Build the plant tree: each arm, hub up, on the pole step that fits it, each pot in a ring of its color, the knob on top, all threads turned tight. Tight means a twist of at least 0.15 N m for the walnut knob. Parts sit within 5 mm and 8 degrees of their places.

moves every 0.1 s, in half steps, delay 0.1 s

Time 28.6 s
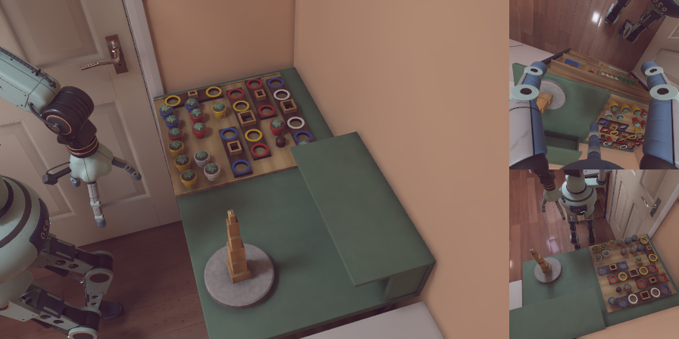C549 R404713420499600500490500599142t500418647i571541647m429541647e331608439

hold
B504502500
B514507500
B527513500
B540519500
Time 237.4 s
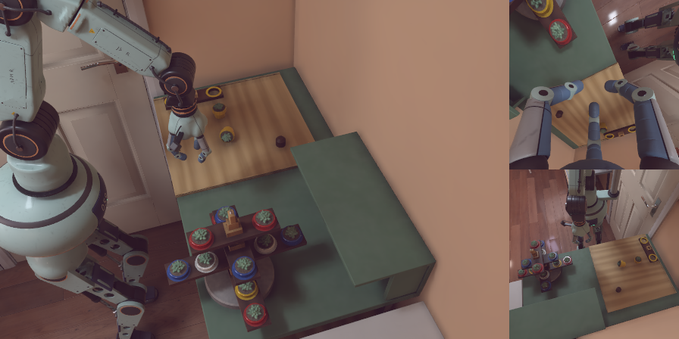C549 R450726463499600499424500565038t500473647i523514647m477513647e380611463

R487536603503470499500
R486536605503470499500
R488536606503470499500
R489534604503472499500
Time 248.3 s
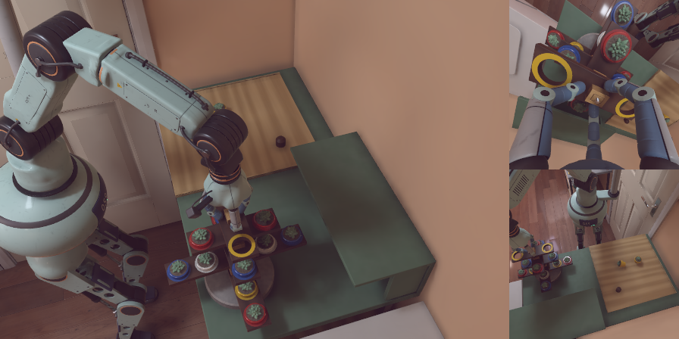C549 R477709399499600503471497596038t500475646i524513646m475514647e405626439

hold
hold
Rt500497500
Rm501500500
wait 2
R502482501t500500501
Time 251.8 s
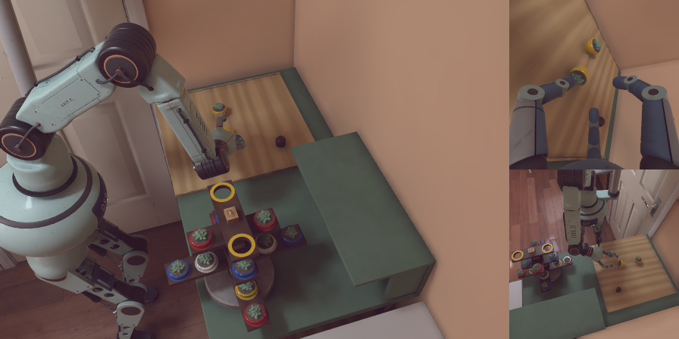C549 R467758509506542591585450518064t500460647i534520646m465520647e431651457

R496554510511508512500
R498530503506504506500
hold
hold
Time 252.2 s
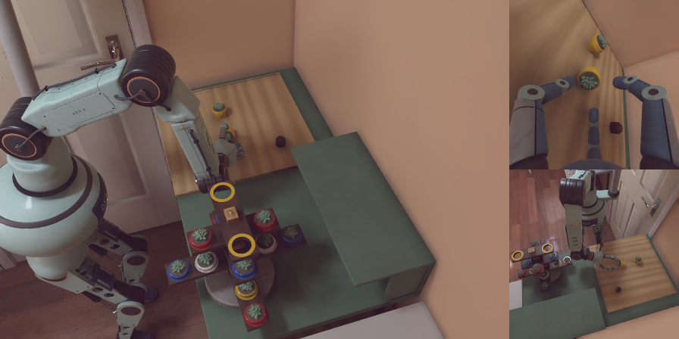C549 R466765510507538592588454512064t500460647i534520646m465520647e436659457

hold
hold
R498508511
R498518522500498500500
R498522529
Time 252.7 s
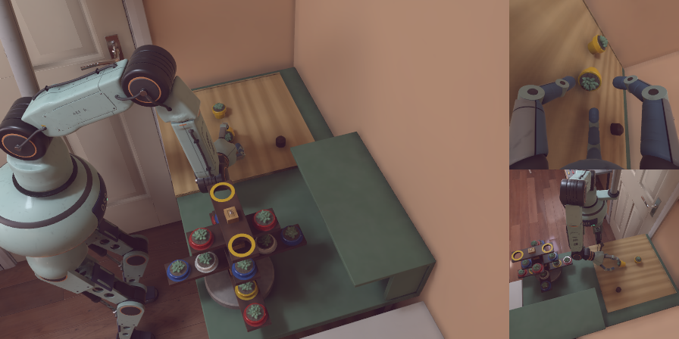C549 R466766512506538592588454513064t500460647i534520646m465520647e436659457

R499520528
R498516525
R499510523t500506500i495497500m505497500
R501506522t500512500i490494500m510494500
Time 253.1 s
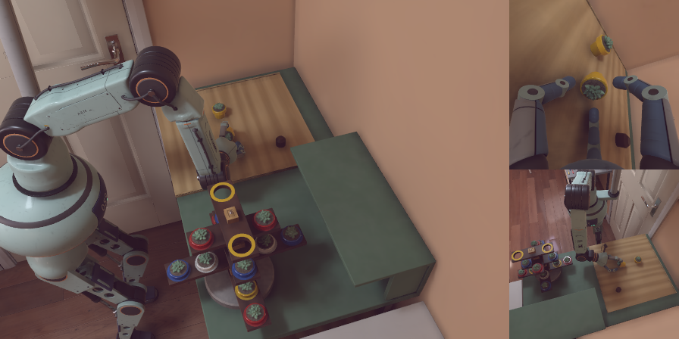C549 R466770517506538592588454513064t500460647i534520646m465520647e438663461

R502504520t500512500m510494500
R501504513t500503499i497498499m504498499
Rt500512495i485491494m516491493
R500502500t500523489i473484485m529483484
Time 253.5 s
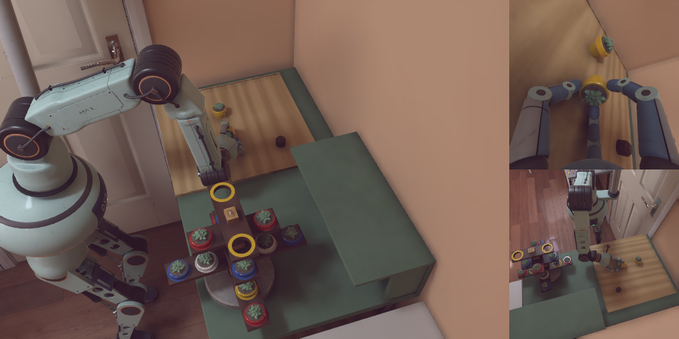C549 R466771521506538592588454513045t500470646i526515646m473516646e439664464

R500502500t500530485i466481478m535479477
R500502500m534479477
hold
R500502500m533478477
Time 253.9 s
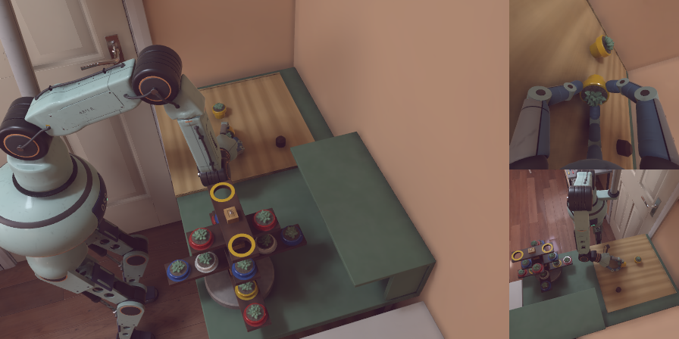C549 R466771521506538592588454513040t500473645i524514645m476516645e439664464

hold
Rt500526487i467479477m528480481
hold
R499500502
R499484502t500525487i467480478
